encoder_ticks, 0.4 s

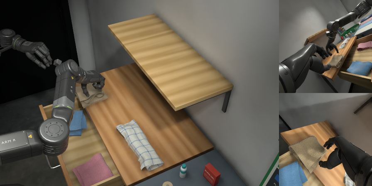R joints 88 4 -79 74 45 -69 51, 616 100 847, 7 2 -100, 93 35 7, 55, tips 15 12 125, 24 82 125, 6 82 125, -10 40 66, -21 39 60. L joints 60 92 -64 116 -4 26 85, 460 279 921, 41 -53 -74, -48 57 -67, 26, tips 15 -26 124, 24 -67 125, 6 -67 125, -10 -40 66, -22 -39 59. Torso joints 189. Base. Camera 348 -911 1771, 32 66 -68, 89 -45 -1
3048,2097,1153,2890,2565,1259,2630,55,15,12,125,24,82,125,6,82,125,-10,40,66,-21,39,60,2727,3099,1318,3366,2001,2343,3016,26,15,-26,124,24,-67,125,6,-67,125,-10,-40,66,-22,-39,59,189,0,0,2048

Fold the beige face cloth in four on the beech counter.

3046,2094,1152,2885,2563,1262,2629,56,15,12,125,24,82,125,6,82,125,-10,40,66,-21,39,60,2726,3107,1309,3379,2032,2326,2977,26,15,-26,124,24,-67,125,6,-67,125,-10,-40,66,-21,-39,59,189,0,0,2048
